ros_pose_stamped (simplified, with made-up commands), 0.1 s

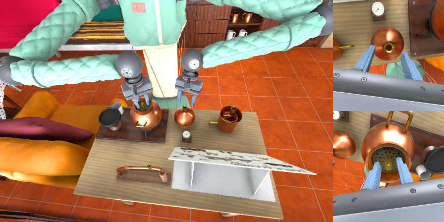R 593 -14 224, 1 1 -100, 40 -92 0, 34. L 544 179 161, 27 -12 -96, -41 -91 0, 56. Camera 1022 148 762, -58 -8 -81, -3 100 -8
right_pose: {position: {x: 0.5928, y: -0.0144, z: 0.2243}, orientation: {x: -0.979, y: -0.203, z: -0.004, w: 0.002}}
right_gripper: {position: 0.0336}
left_pose: {position: {x: 0.5440, y: 0.1788, z: 0.1609}, orientation: {x: 0.967, y: -0.209, z: 0.146, w: 0.031}}
left_gripper: {position: 0.0559}

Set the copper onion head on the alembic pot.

right_pose: {position: {x: 0.5928, y: -0.0144, z: 0.2242}, orientation: {x: -0.979, y: -0.202, z: -0.004, w: 0.003}}
left_pose: {position: {x: 0.5494, y: 0.1753, z: 0.1407}, orientation: {x: 0.966, y: -0.209, z: 0.149, w: 0.030}}
